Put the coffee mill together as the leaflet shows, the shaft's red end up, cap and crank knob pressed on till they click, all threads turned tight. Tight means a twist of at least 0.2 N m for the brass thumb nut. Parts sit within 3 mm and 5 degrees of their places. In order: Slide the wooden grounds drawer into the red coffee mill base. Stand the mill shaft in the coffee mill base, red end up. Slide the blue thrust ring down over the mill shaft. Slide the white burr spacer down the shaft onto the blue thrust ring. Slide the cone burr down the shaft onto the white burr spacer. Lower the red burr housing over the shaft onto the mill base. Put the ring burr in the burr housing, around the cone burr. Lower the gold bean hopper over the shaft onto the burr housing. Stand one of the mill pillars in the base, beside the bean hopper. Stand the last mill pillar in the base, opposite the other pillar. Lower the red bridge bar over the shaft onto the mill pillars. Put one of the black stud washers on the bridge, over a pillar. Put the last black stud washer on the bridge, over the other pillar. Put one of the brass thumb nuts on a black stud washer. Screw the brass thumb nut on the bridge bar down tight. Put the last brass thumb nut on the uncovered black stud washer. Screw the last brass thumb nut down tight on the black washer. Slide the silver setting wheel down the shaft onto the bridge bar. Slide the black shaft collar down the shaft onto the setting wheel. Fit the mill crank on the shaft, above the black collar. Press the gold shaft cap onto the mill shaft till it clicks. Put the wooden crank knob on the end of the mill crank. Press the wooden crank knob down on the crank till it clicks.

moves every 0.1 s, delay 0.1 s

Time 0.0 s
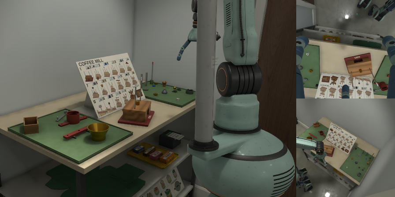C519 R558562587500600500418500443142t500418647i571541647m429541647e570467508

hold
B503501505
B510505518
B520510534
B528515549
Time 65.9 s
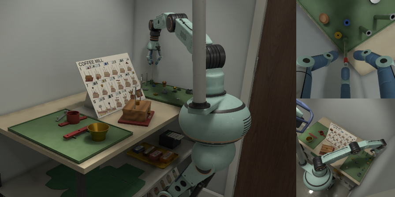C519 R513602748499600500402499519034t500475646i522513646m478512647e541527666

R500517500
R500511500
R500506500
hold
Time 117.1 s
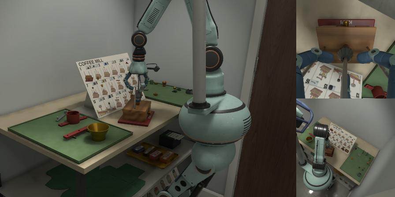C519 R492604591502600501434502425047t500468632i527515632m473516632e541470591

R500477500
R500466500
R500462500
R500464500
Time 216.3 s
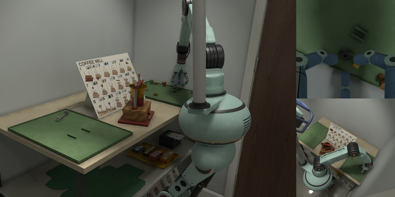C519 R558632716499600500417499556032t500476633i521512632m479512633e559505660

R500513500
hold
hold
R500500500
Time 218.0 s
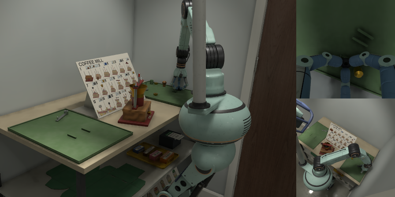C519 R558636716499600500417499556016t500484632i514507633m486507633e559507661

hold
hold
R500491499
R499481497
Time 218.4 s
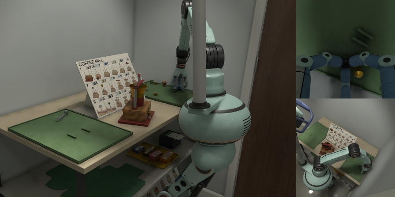C519 R558635716499600501417499556016t500484632i514508633m486507633e559506660

R495470491500497500500
R491463484500493499500
R487463478500488499500
R485466474500484500500
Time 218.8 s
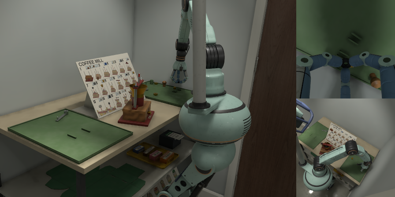C519 R555620710500600501412499547016t500484632i514508633m486507633e557494650

R485471473499483500500
R484475473499482500500
R484476473499481500500
R484477472499482500500
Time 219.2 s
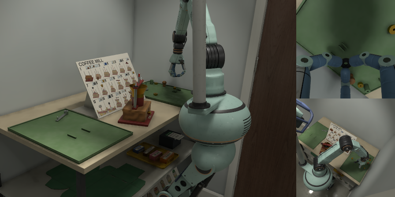C519 R548608698500600501402500521016t500484632i514508633m486507633e555483637

R484479472499482500500
R483480471499482500500
R483481471499482500500
R483482471499483500500
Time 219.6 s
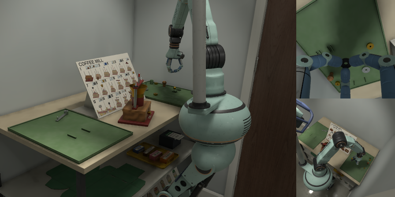C519 R540599685500600501400500493016t500484632i514508633m486507633e553476624

R483483470499483500500
R482483469499482501500
R482484469499482501500t500503499i494499497
R482485469500482500500
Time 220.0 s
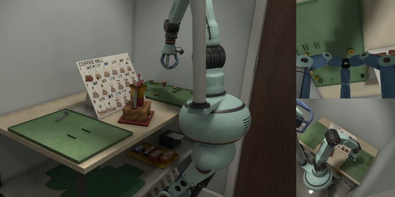C519 R532592671499600501406500467016t500484632i514508633m486507633e554470611

R482486469500482500500
R482486468499482500500
R482487468499482500500
R481488469499482500500
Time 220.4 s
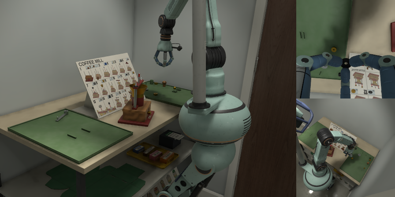C519 R524586657500600501419501442016t500485633i514508633m486508633e557467599

R481488468499482500500
R481489467499482501500
R481490467499482501500
R481491467499482500500
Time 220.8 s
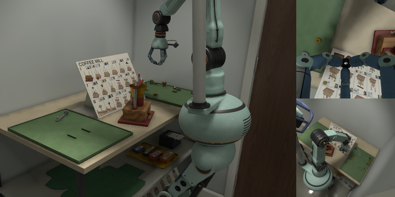C519 R516581642500600501438501422016t500485633i514508633m486507633e562465591

R481493467499482500500
R480494467499482500500
R479495466499482501500
R479496464499483501500
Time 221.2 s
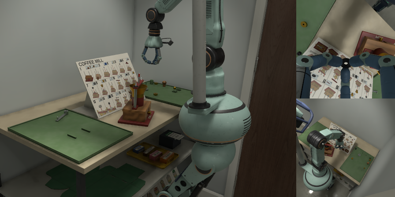C519 R507578627500600501462501408016t500485633i514508633m486507633e566465588

R478500461499485500500
R476504458499487500500
R479510464499492501500
R484515473499496501500
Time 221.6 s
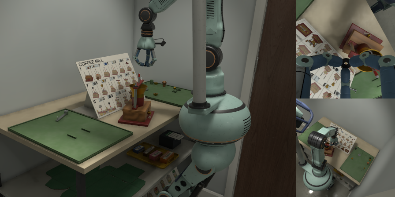C519 R498579611500600501480501402016t500485633i514508633m486507633e564465590

R491516485
R496514495
R499509499
hold
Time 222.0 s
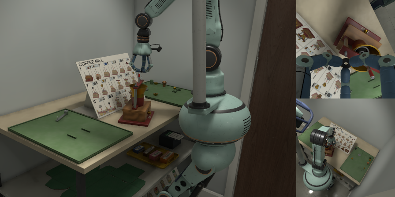C519 R496585607500600501481500402016t500485633i514508633m486507633e559466591

hold
hold
R500506500
R500512501
R499513501t500502499i495497496m505497496
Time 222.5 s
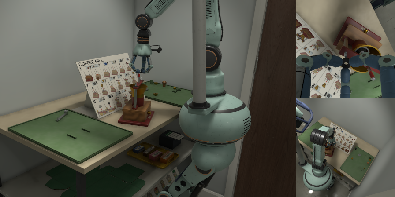C519 R496587607499600500481500402016t500485633i514508633m486507633e557466592

R500510500
R501507500
R500505500
R500503500
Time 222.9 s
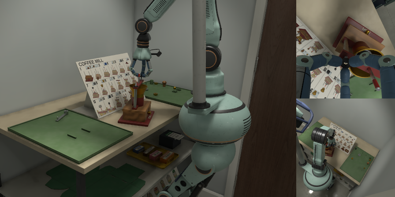C519 R496591607499600500481500402016t500484633i514508632m486507633e554467592

R500501500
hold
hold
R500504500
R500507500
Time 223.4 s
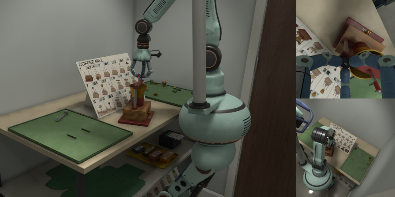C519 R495592607499600500481500402016t500484633i514508632m486507632e554467593

R499508500
R500507500
R500504500
hold
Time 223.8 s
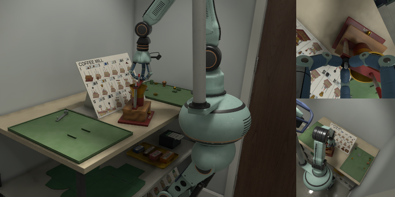C519 R495595607499600500481500402016t500484633i514508632m486507632e551467593

hold
Ri497499498m504498498
Rt500501499i499499499m501499499
Rt500499500i501501500m499501500
Rt500496500i503502500m497502500
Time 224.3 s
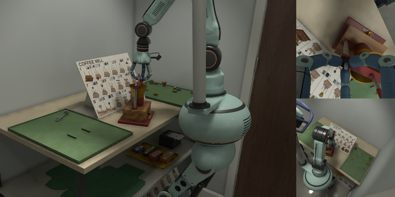C519 R495595607499600500481500402016t500484633i514508632m486507632e551468593

Rt500494500i505503500m495503500
Rt500493500i506503500m494504500
hold
hold
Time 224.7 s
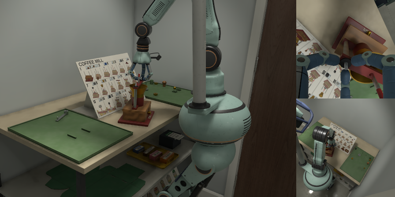C519 R495595607499600500481500402028t500477633i519511632m481510632e551468593

hold
hold
R500499500
R500493500
R500486500
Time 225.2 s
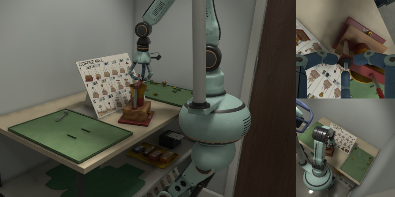C519 R495594607499600500481500402032t500476633i521511632m479512632e552467593

R501485500
R500487500
R500493500
R500498500
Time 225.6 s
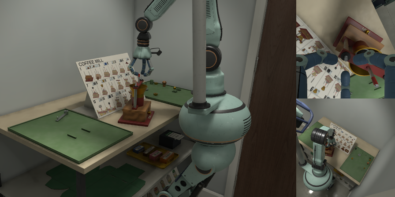C519 R495588607499600500481500402032t500476633i521511632m479512632e557466592

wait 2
Rt500498502i502502503m498502503
Rt500486510i513508511m488508511
Rt500468515i531518516m469518516
Rt500451511i541524512m459523511
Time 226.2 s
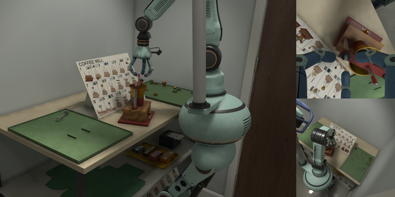C519 R495588607499600500481500402062t500461644i534519644m466520644e557466592

Ri536521503m464521503
Rt500475498i522513498m478513498
Rt500489498m490506498
hold
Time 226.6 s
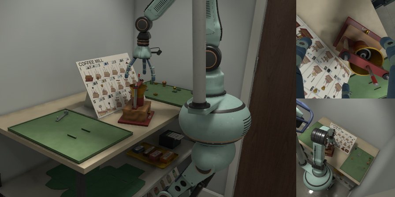C519 R496588607499600500481500402142t500420647i570540647m430540647e557466592

hold
R500497503t500513500i490494500m510494500
R502494506500501500500t500513500
R504496512500502500500t500510499i491495499m509495499
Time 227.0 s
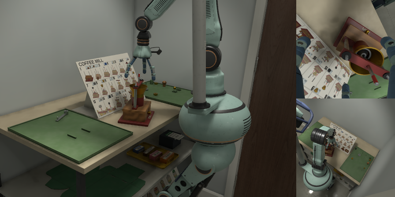C519 R496587608499600500480500402128t500428648i562536647m438536648e558466592

R506500519500503500500t500506499i492495499m508495499
R507504526500506500500t500506500i491495500m509495500
R508507530501509500500t500505500i490494500m510494500
R510510531501511500500t500506500i490494500m510494500
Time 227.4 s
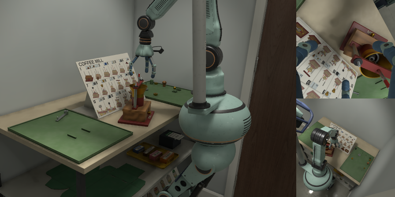C519 R499589619499600500472500404107t500436647i552530647m448530647e557466593

R510511531501513500500t500507500i490494500m510494500
R510511532501513500500t500508500i490494500m510494500
R509511532500513500500t500508500i490494500m510494500
R509512531500513500500t500508500i490494500m510494500
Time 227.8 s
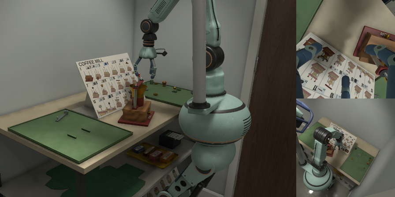C519 R503593633499600500453499412083t500445647i540523647m460523647e552468598

R509513531501513499500t500508500i490494500m510494500
R510513530501513499500t500509500i489494500m511494500
R509513530501513500500t500511500i489494500m511494500
R509513530501513500500t500512500i495497500m505497500
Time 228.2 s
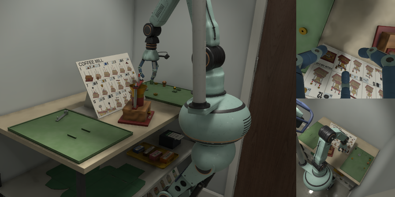C519 R507599646499600500436499423056t500456647i528516647m472516647e547471606

R510513531501513500500t500512500i495497500m505497500
R510514531501513500500t500513500
R509515530501513500500t500502499i496498499m504498499
R509515529500513500500t500506498i489494496m511494496
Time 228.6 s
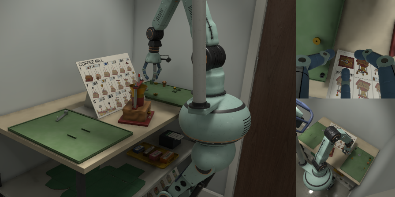C519 R512606662499600500421499439039t500469646i522513646m478513646e543475616

R509515530500513500500t500503499i497498499m503498499
R509517530501513500500t500510498i492495497m508495497
R509518529501512500500t500502501i505503502m495503502
R508518526501509500500
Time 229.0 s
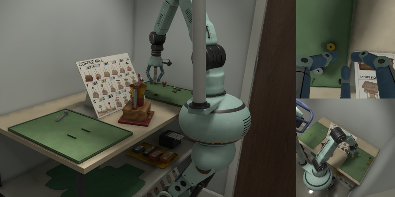C519 R516613673499600500411499454025t500476645i516509644m483509644e541482627

R507519522501506500500
R505518517501504500500
R503516512
R502513506
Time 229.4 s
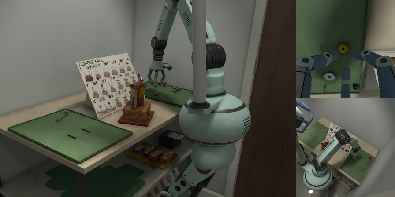C519 R518621681499600501409499459035t500474646i522513646m478513647e539488635

R501509502
R500505500
hold
R500500500
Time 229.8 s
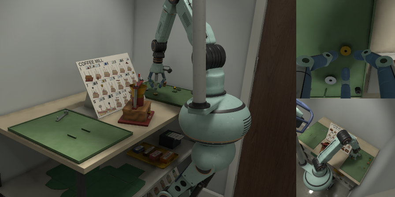C519 R518623682499600501409500459036t500474646i522513647m478513647e538489637

hold
R500501500
R500507500
R500513500499500499500
R500518500
R500521500
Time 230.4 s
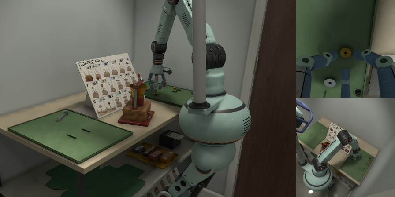C519 R518627682500600500409500459036t500474646i522513647m478513647e537493640

R500518500
R500512500
R501506500
hold
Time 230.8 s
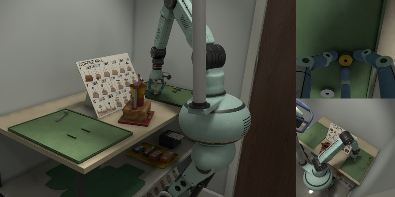C519 R518634682500600500409500459036t500474646i522513647m478513647e535496643

R500500500
hold
Rt500505500i496498500m504498500
hold
Rt500505500i496497500m504497500
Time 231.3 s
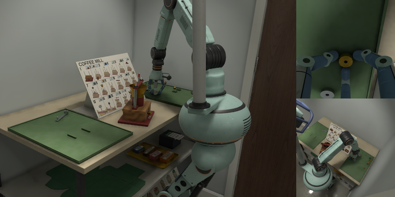C519 R518634682500600500409500459030t500478646i520512647m480512647e535496643

Rt500505500i496497500m504497500
Rt500505500i496497500m504497500
Rt500499500i495498500m505498500
Rt500502499i497499499m503499499
Rt500506497i493496496m506497496
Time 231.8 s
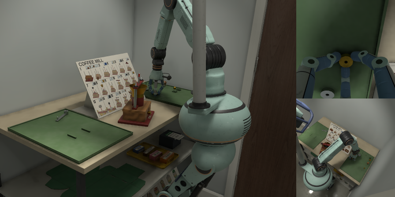C519 R518634682500600500409500459024t500480647i517510648m483509647e535496643

Rt500510496i489494494m510494494
Ri489493494m511493494
hold
Rt500505498i493496497m508496497
